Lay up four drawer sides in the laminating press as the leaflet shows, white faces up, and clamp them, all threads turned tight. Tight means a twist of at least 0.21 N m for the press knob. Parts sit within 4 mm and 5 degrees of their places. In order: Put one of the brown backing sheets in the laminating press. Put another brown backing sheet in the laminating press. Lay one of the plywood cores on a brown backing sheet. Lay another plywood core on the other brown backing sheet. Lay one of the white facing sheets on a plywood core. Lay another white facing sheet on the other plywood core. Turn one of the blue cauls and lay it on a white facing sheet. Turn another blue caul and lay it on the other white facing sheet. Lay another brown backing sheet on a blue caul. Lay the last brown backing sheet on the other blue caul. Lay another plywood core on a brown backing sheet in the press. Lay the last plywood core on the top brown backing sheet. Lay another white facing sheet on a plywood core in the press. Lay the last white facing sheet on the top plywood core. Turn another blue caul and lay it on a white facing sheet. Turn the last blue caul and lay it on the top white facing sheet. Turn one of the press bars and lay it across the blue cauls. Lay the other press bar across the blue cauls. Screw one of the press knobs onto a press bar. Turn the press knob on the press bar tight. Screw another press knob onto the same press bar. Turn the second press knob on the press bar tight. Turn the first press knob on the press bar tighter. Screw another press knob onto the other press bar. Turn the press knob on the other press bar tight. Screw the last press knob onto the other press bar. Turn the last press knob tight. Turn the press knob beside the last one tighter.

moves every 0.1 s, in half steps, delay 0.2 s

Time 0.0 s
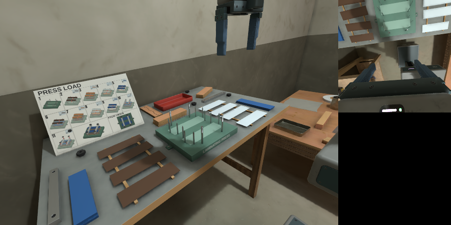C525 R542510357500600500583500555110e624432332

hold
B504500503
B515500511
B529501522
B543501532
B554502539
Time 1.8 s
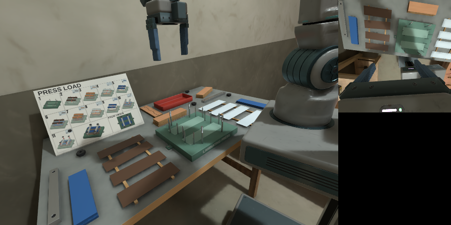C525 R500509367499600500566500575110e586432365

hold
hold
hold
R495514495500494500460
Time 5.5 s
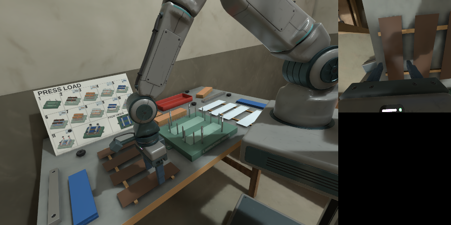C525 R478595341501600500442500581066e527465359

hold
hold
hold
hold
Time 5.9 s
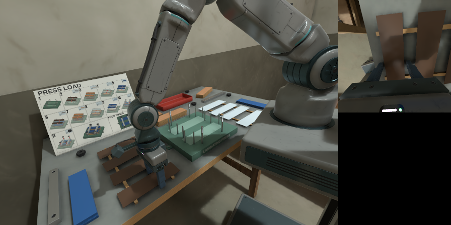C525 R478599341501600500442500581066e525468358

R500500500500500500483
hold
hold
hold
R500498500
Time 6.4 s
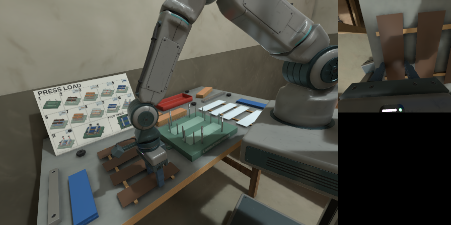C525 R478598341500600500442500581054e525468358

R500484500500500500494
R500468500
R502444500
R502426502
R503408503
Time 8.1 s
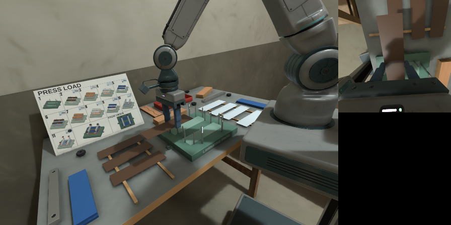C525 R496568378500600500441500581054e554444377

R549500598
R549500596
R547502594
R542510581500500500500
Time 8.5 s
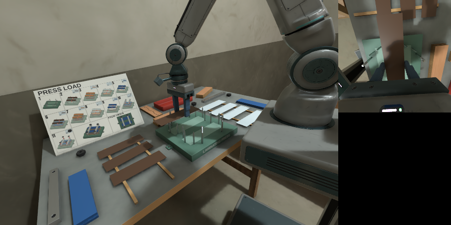C525 R506568398500600500441500581054e560442385

R534520564
R521526541
R510526520
R503516505
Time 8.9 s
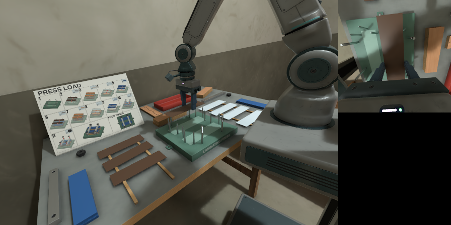C525 R514571414500600500441500581054e564443393

hold
hold
R500514498
R498532498
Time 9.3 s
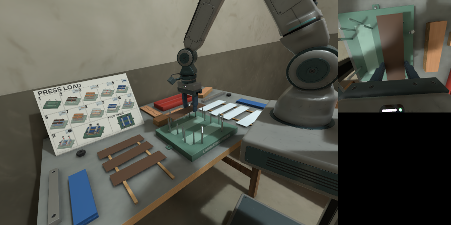C525 R516574417500600500441500581054e562444395

R498548498
R500556500
R502558500
R500556500
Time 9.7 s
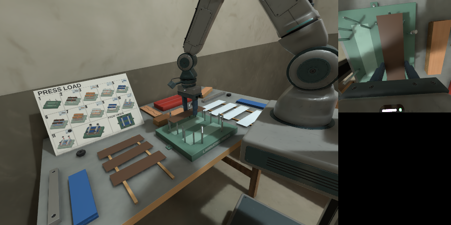C525 R515580417500600500441500581054e558447397

R500542500
R500528500
R500512500
hold
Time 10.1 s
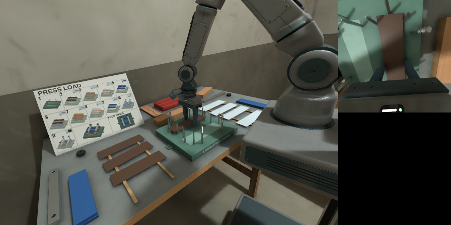C525 R515591417501600500441500581054e551453402

R500502500500500500500
hold
hold
R500502500500500500512
hold
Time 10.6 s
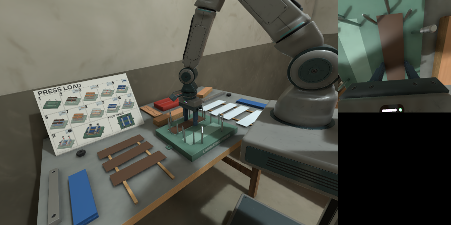C525 R515592417500600500441499581054e550454402

hold
hold
R500500502
R500488500
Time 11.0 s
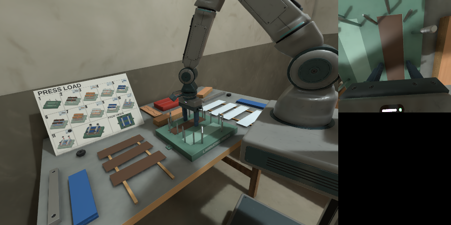C525 R515592417500600500441499581066e550454402

R500470500
R502444500
R498426498
R486416484
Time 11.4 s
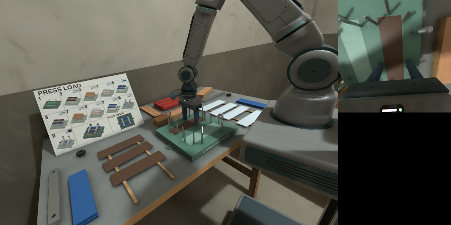C525 R515590417500600500441499581066e552452401

R471418467
R453438444
R438466431
R430488423e465506462
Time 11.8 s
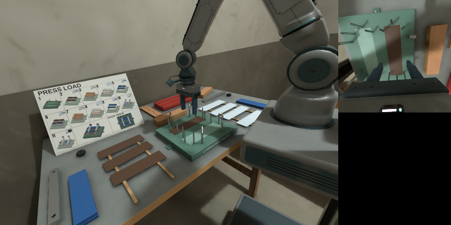C525 R513573414499600501441499581066e561444393

R428498419
R429500417
R430500419498502500500
R430500419
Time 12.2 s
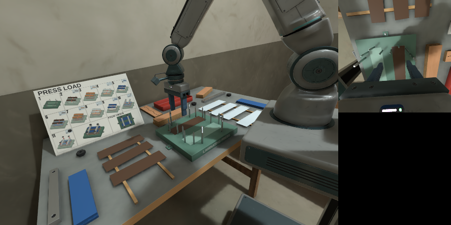C525 R499569398500600501441499581066e556444385

R430500419
R432500418500500500500
R430502421
R430508423
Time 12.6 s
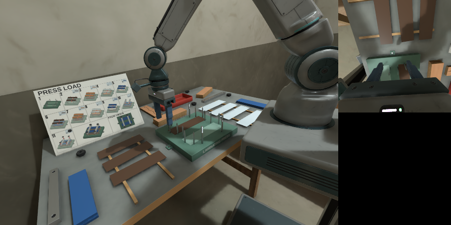C525 R485569381500600500442500582066e547448379

R435520426
R448544439
R464566457
R481576479
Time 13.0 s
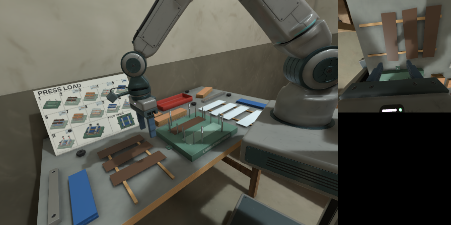C525 R471571365500600500442500582066e537455372

R492572493
R500556500
R502538500
R502518500
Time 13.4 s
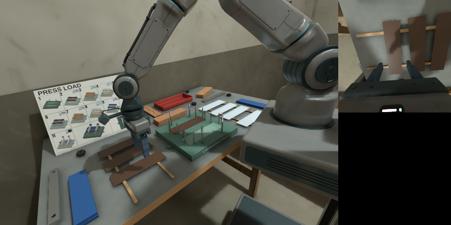C525 R466585359500600500442500582066e527464369

hold
hold
hold
hold
R500512500
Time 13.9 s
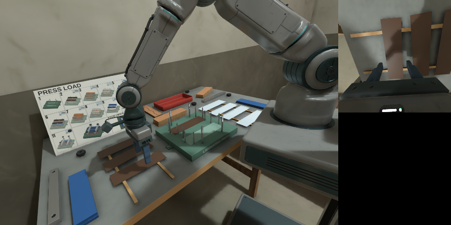C525 R466590359500600500442500582066e525467369

R498524498
R498534498
R500532498
R502526500
R500518500500502500500
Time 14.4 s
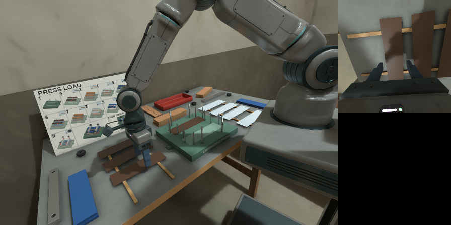C525 R465594359500600500442500582066e523470369

hold
hold
hold
hold
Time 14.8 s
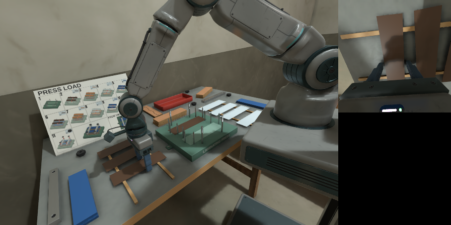C525 R466598359500600500443500582066e521472369

hold
R500500500500500500483
hold
hold
hold
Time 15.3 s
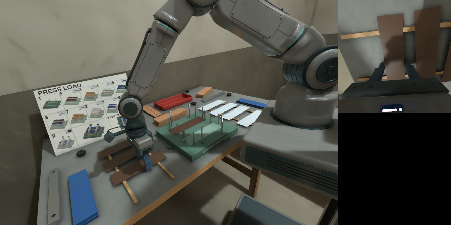C525 R466598359500600500443500582054e521472369

R500492502
R500478502500500500494
R500456500
R502436500
R502416502
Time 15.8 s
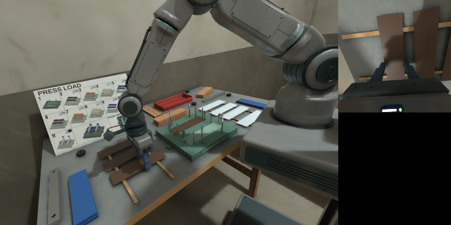C525 R465596359500600500443500582054e522471369

R507402505
R523406513
R551424528
R575450543
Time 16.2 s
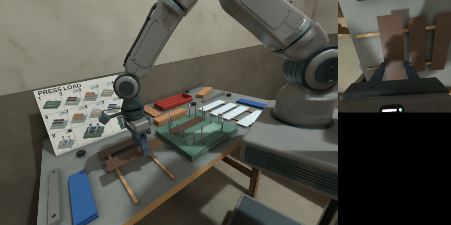C525 R466580359500600500443500582054e530462370

R588474551500498500500
R593492554
R593500554
R594500556
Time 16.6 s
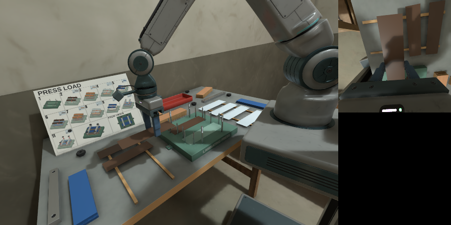C525 R480569367499600500443500582054e543450373

R594500556
R596500555
R596500555502498498500
R593498554
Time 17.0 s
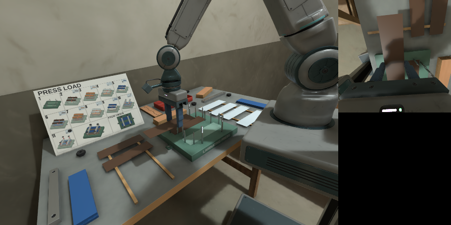C525 R499569378499600500442500582054e556443378

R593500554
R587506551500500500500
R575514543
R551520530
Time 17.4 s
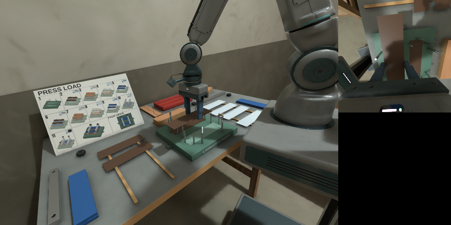C525 R518569390500600500441500581054e567438380

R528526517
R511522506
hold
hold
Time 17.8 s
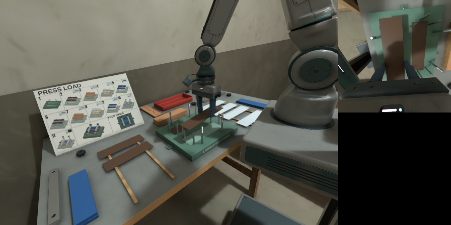C525 R530573396500600500441500581054e570437383

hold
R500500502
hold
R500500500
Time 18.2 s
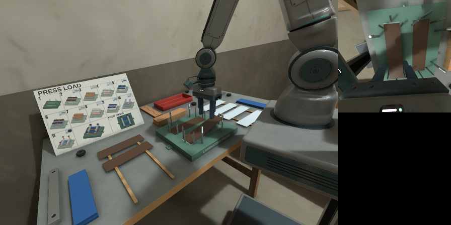C525 R530574397500600500441500581048e569438384

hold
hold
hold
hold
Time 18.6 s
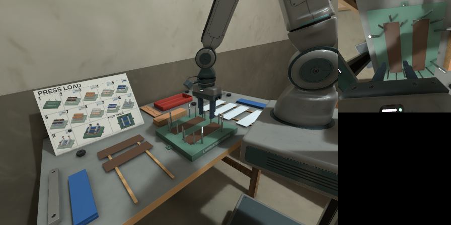C525 R530574397500600500441500581048e569438384

R500484500500500500518
R497472505
R483472528
R465482555
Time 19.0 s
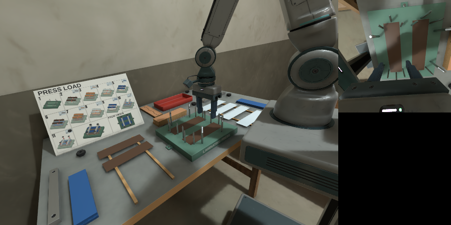C525 R530572397500600500441500581066e570437383

R449492578
R443498588
R441500590500498500500
R442500592
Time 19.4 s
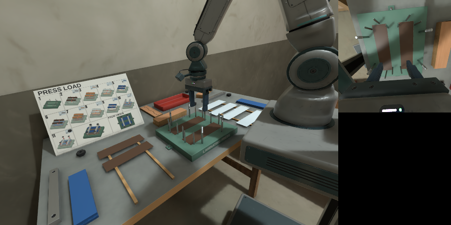C525 R522569409500600500441500581066e570438386

R442500592
R442500592
R440502593
R441506590
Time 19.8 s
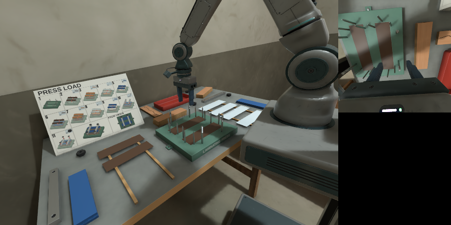C525 R510569427500600500441500581066e563445397

R447520585500498502500
R452538574
R468556552
R482564528
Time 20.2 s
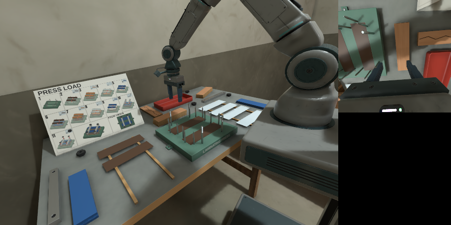C525 R498571445500600500440500580066e556454408

R494554509
R498538502
R500518500
R500506498500500500500
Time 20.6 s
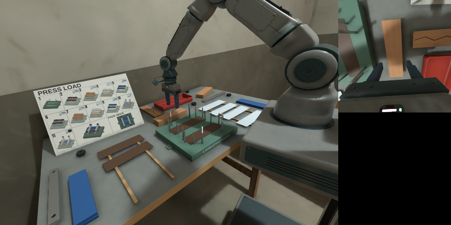C525 R495583451500600500440500580066e549464416

hold
hold
hold
R500514500
R498530500
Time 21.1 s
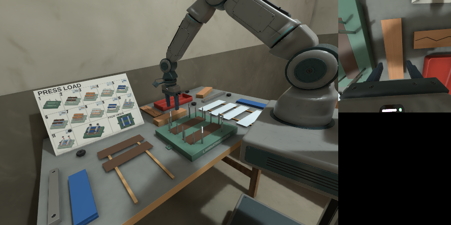C525 R495584451500600500440500580066e548465417

R498542500
R498540500
R500532500
R502524500
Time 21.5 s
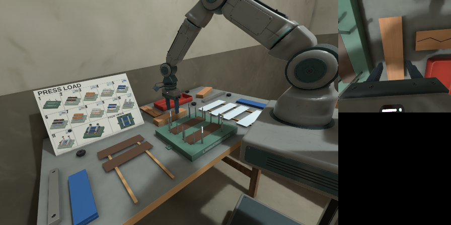C525 R494591451500600500440500580066e546468418

hold
R500504500
hold
hold
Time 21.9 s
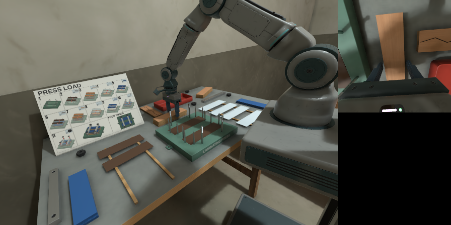C525 R494595451500600500440500580066e545471419

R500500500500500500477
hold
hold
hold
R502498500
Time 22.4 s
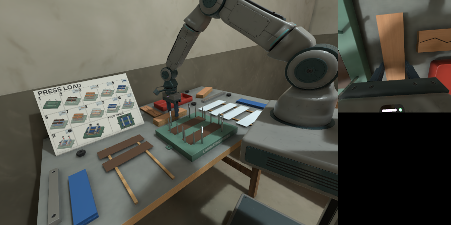C525 R494595451500600500440500580054e544471419

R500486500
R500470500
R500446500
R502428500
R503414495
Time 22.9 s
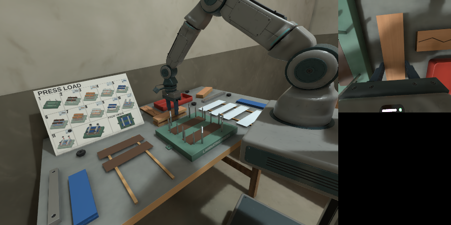C525 R494591451500600500440500580055e545469419

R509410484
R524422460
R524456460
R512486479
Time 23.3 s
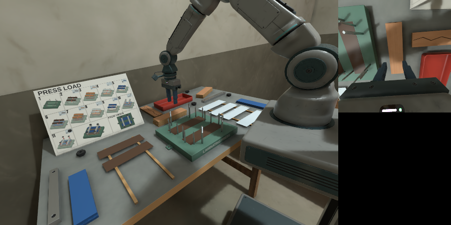C525 R496573449500600500440499580043e552460414

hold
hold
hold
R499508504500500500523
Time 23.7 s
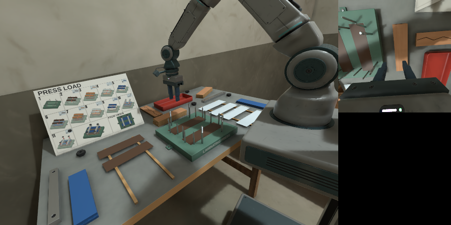C525 R498570445500600500440500580043e555454409

R494522509
R491536516
R488544521
R487548523500502500500
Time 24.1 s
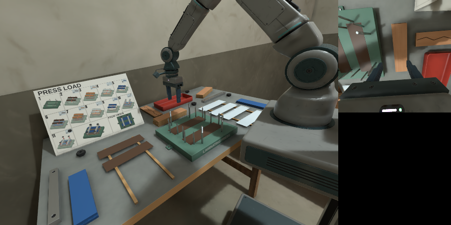C525 R498573446500600500440500580066e554456410

R489546523
R491536516
R494522511
R497510507
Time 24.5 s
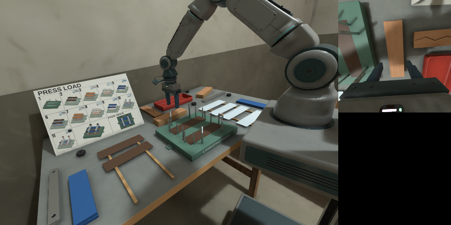C525 R495582450500600500441500581066e550463416

hold
hold
hold
R500514498
R502530498
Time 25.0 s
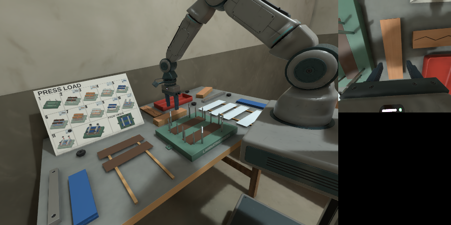C525 R495584452500600500441500581066e548465417

R502540498
R502540498
R500532500
R502524500
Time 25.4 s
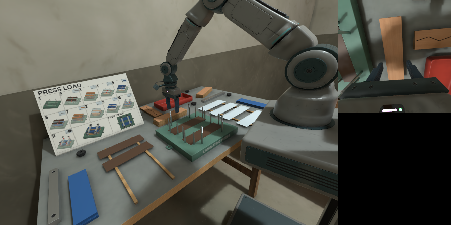C525 R495589451500600500441500580066e547468418

R500512500
R500504500
hold
hold
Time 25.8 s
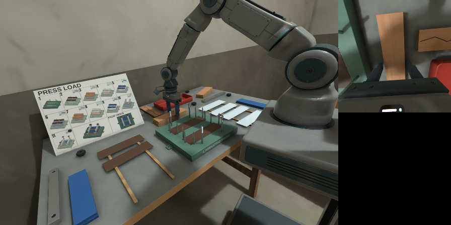C525 R495595451500600500441500580066e545471420

R502500500500500500477
hold
hold
hold
R500492500
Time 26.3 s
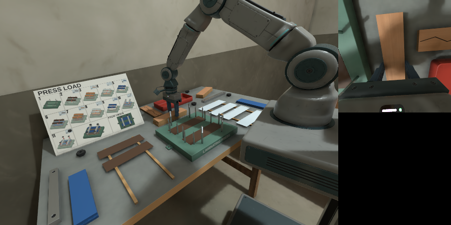C525 R495595451500600500441500580054e545471420

R500480500
R498458500
R498438500
R501420496
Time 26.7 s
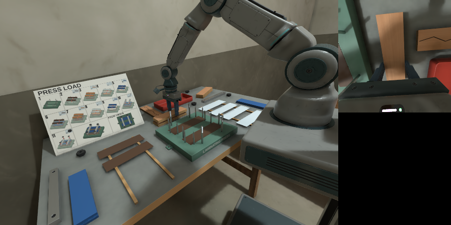C525 R495592451500600500441500580054e545470419

R506408489
R517412472
R532432448
R546458427
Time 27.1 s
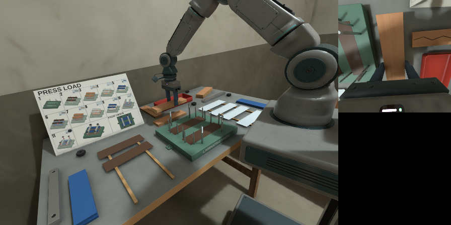C525 R495575450500600500441500581054e551461415

R551480413
R553492411
R553498411
R550506420
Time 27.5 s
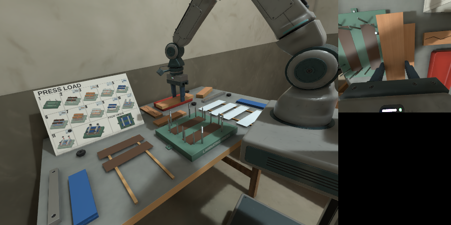C525 R505568434500600500441500580054e559449404

R543516432500502498500
R529522453
R515526474
R506520491
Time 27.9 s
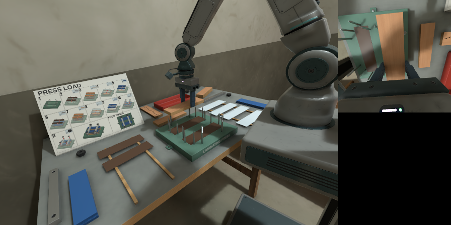C525 R514570419500600500441500581054e564443396

R502510498
hold
hold
hold
